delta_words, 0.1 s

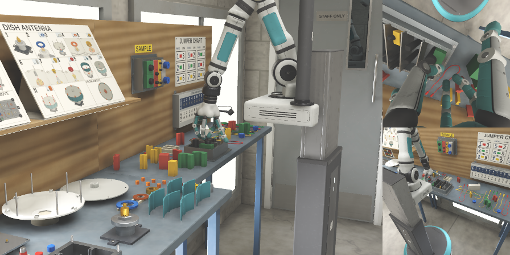R 62 428 2024, -12 99 7, -79 -6 -61, 26, tips 0 -21 147, 104 -34 137, 13 17 147, -12 17 147, -108 -35 133. Base. Camera 540, 0 19 98, 100 0 0

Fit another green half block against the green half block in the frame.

R left 3 down 2 near 13 tipnear 3 cw 22 open 1t500499500i506498494m500500500r500500500l496499496 B500500500
